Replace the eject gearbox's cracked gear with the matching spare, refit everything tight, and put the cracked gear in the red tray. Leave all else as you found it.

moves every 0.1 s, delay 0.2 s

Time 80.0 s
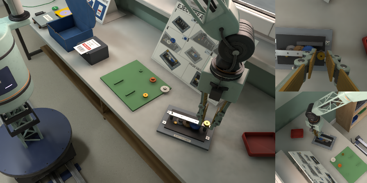C546 R562669377500600500578500437028e475509404

R500500500500541500500
R500500500500541500500
R500500500500540500500
R500500500500540500500
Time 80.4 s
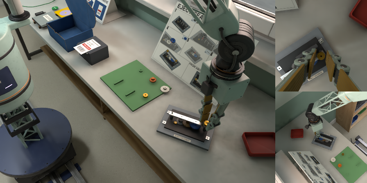C546 R562669377500600500526500403028e475509404

R500500500500540500500
R500500500500540500500
R500500500500540500500
R500500500501540500500
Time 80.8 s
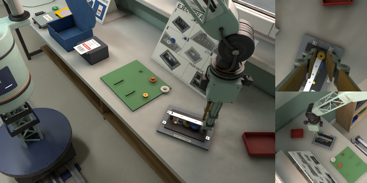C546 R562669377500600500466500406028e475509404

R500500500501540500500
R500500500500541500500
R500500500500540500500
R500500500500540500500
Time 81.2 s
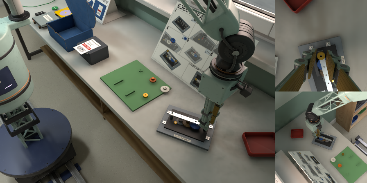C546 R562669377500600500417500444028e475509404

R500500500500540500500
R500500501500540500500
R500500500500540500500
R500500500500540500500
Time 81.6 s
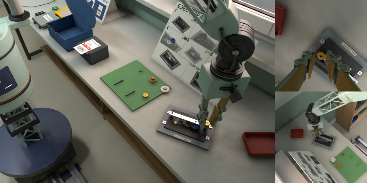C546 R562669378500600500400500502028e475509404

R500500500500540500500
R500500500500540500500
R500500500500540500500
R500500500500541500500
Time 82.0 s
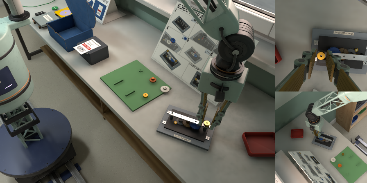C546 R562669377500600500420500559028e475509404

R500500500500541500500
R500500500500540500500
R500500500500540500500
R500500500500537500500
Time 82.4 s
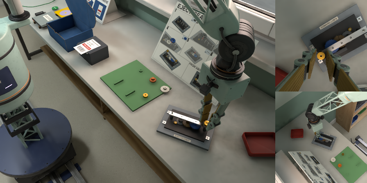C546 R562669377500600500469500595028e475509404

R500500500500523500500
R500500500500508500500
hold
R500500500500499500486
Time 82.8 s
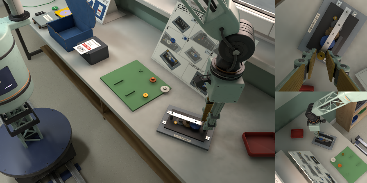C546 R562669377500600500506500600028e475509404

hold
hold
hold
hold
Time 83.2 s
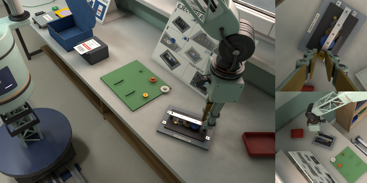C546 R562669377500600500505500600021e475509404

hold
R500500500500497500493
R500500500500483500504
R500500500500468500500
R500499500500461500500
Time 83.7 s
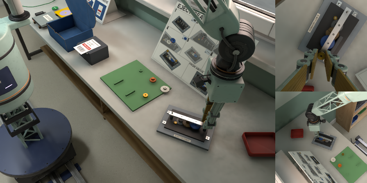C546 R562669377500600500500500600020e475509404

R500499500500460500500
R500499500500460500500
R500499500500460500500
R500499500500459500500
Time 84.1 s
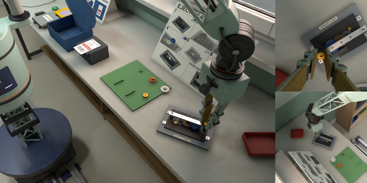C546 R562669377500600500444500583020e475509404

R500499500500459500500
R500499500500460500500
R500499500500460500500
R500499500500459500500
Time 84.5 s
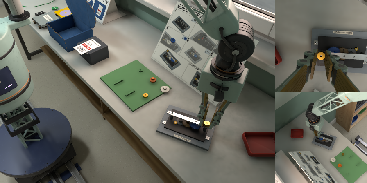C546 R562669377500600500406500535020e475509404

R500500500500460500500
R500500500500460500500
R500499500500460500500
R500499500500460500500
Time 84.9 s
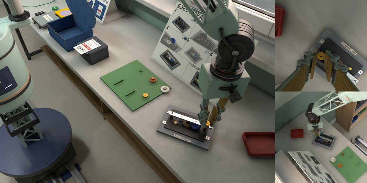C546 R562669377500600500403500474020e475509404

R500499500500459500500
R500500500500460500500
R500500500499460500500
R500499500499459500500
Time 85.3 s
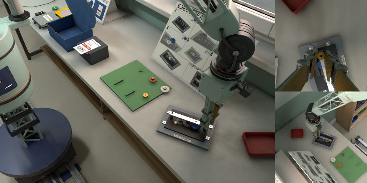C546 R562669377500600501437501423020e475509404

R500499500500460500500
R500500500500460500500
R500500500500460500500
R500500500500460500500
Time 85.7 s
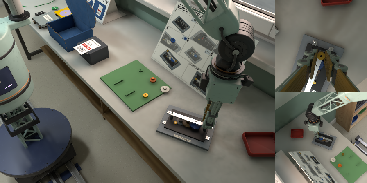C546 R562669377500600500493500400020e475509404

R500500500500460500500
R500500500500460500500
R500500500500460500500
R500500500500460500500
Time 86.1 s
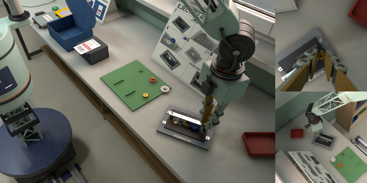C546 R562669377500600500552500415020e475509404

R500500500500459500500
R500500500500459500500
R500499500500460499500
R500500500500460500500
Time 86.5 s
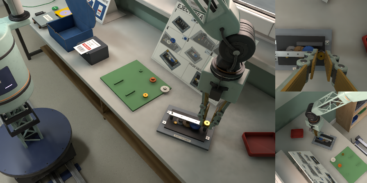C546 R562669377500600500592500461020e475509404

R500500500500460500500
R500500500500460500500
R500500500500460500500
R500500500500460500500
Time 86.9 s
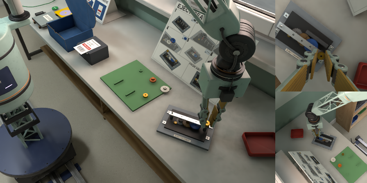C546 R562669377500600500598500522020e475509404

R500500500500460499500
R500500500500459500500
R500500500500469500500
R500500500500485500500
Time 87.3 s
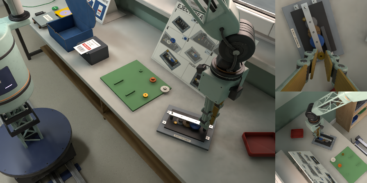C546 R562669377500600500567500574020e475509404

hold
hold
R500500500500501500510
R500500500500500500508
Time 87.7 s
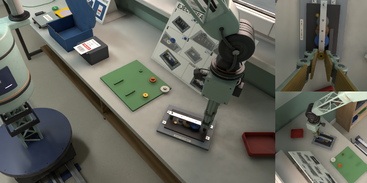C546 R562669377500600500550500587020e475509404

R500500500500500500500
hold
R500500500500503500500
R500500500500517500500
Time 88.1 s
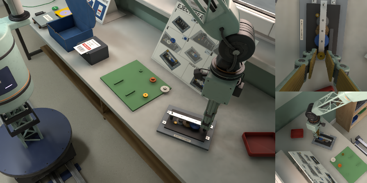C546 R562669377500600500550500587028e475509404

R500500500500533500500
R500500500500540500500
R500499500500541500500
R500499500500541500500
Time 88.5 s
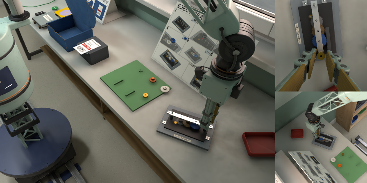C546 R562669377500600500576500565028e475509404

R500500500500540500500
R500501500500540500500
R500500500500540500500
R500500500500540500500
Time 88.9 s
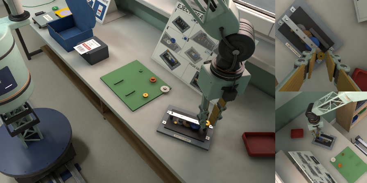C546 R562669377500600500600500509028e475509404

R500500500500540500500
R500500500500541500500
R500500500500541500500
R500500500500540500500
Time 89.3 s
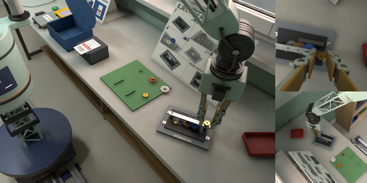C546 R562669377500600500586500449028e475509404

R500500500500540500500
R499500500500540500500
R500500500500541500500
R500500500501541500500
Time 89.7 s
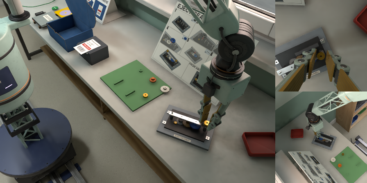C546 R562669377500600500540500408028e475509404

R500500500501540500500
R500500500500540500500
R500500501500540500500
R500500500500540500500
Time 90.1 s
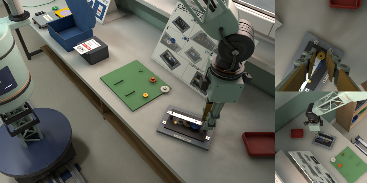C546 R562669377501600500479500402028e475509404

R500500500500540500500
R500500500500541501500
R500500500500540500500
R500500500500540500500
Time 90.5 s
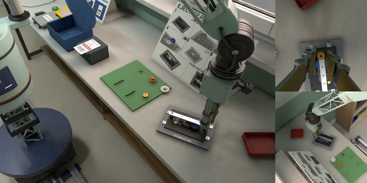C546 R562669378500600500426500433028e475509404

R500500500500541500500
R500500500500540500500
R500500500500540500500
R500500500500540500500
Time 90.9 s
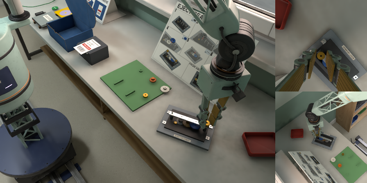C546 R562669377500600500401500488028e475509404

R500500500500540500500
R500500500500541500500
R500500500500541500500
R500500500500540500500
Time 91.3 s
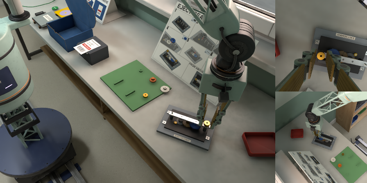C546 R562669377500600500412500548028e475509404

R500500500500540500500
R500500500500541500500
R500500500500540500500
R500500500500540500500
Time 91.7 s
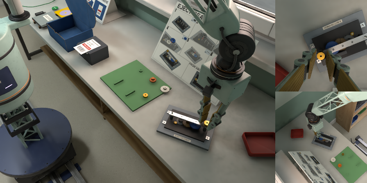C546 R562669377500600500457500590028e475509404

R500500500500531500500
R500500500500515500500
hold
hold
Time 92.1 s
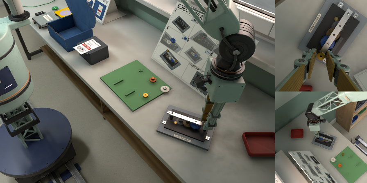C546 R562669377500600500507500600028e475509404

R500500500500499500486
hold
hold
hold
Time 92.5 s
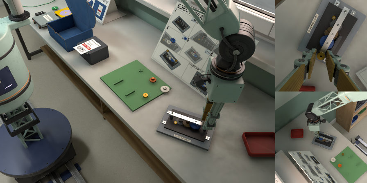C546 R562669377500600500507500600028e475509404

hold
hold
R500500500500491500493
R500500500500474500504
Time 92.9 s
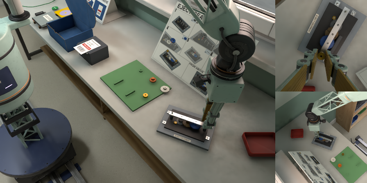C546 R562669377500600500507500600020e475509404

R500500500500463500500
R500500500500460499500
R500500500500460499500
R500500500500460500500
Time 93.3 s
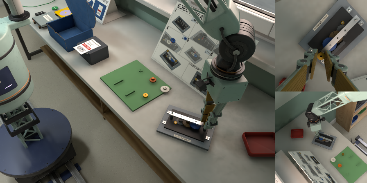C546 R562669377500600500467500594020e475509404

R500500500499459501500
R500500501499459500500
R500500501500460500500
R500500500501460500500
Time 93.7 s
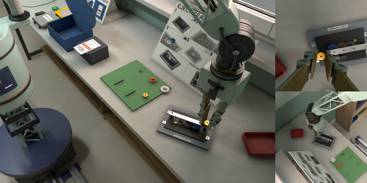C546 R562668377500600500418500557020e475509404

R500500500501460500500
R500500500500460500500
R500500501499459500500
R500500501499460500500
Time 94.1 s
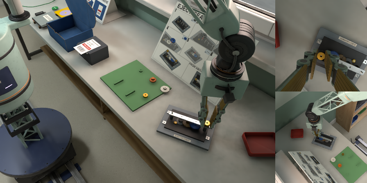C546 R562668377500600501400500499020e475509404

R500500501500460500500
R500500500501460500500
R500500500500460500500
R500500500500460500500
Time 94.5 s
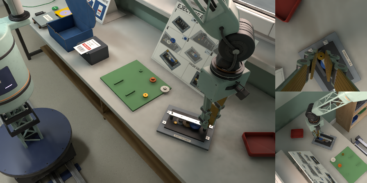C546 R562668377500600500419500441020e475509404

R500500501500459500500
R500500500500459500500
R500500500500460500500
R500500500500460500500
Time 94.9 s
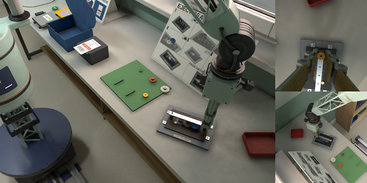C546 R562668377500600500469500405020e475509404

R500500500500460500500
R500500500500460500500
R500500500500460500500
R500500500500460500500
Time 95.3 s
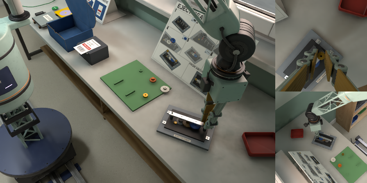C546 R562668377500600500529500404020e475509404

R500500500500460500500
R500500500500460500500
R500500500500459500500
R500500500500459500500
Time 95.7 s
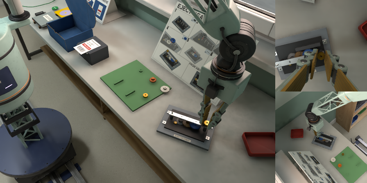C546 R562668377500600500579500439020e475509404

R500500500500460499500
R500500500500460499500
R499500500500460500500
R500500500500460500500
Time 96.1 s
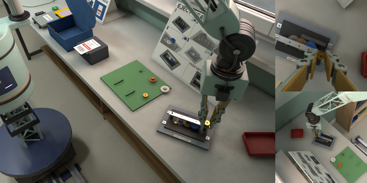C546 R562668377500600500600500497020e475509404

R500500500500460500500
R500500500500460500500
R500500500500460500500
R500500500500462500500
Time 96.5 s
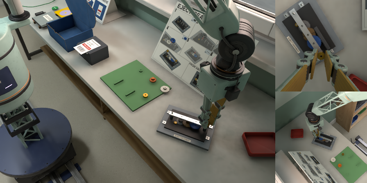C546 R562668377500600500584500555020e475509404

R500499500500477500500
R500498500
R500498500500499500500
hold
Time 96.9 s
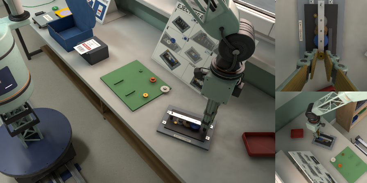C546 R562668377500600500552500585020e475509404

hold
R500493500
R499487501500502499500
R493481506499507497500
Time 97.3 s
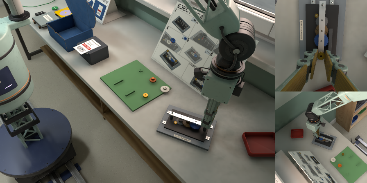C546 R562668377500600500552500586020e474508404

R487481513499513495500
R480484519499522490500
R476491522500529486500
R475496524501531484500
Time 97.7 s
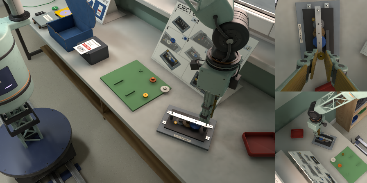C546 R559660381507600498564497577020e467494408

R475498524503529484500
R478500521503520486500
R481501517501510488500
R482501516501507489500
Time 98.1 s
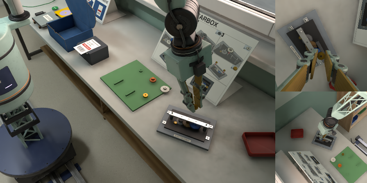C546 R548659391530595492587476542020e458479415

R480501520504512487500
R477502525508518484500
R475501525513524485500
R476501524518527489500
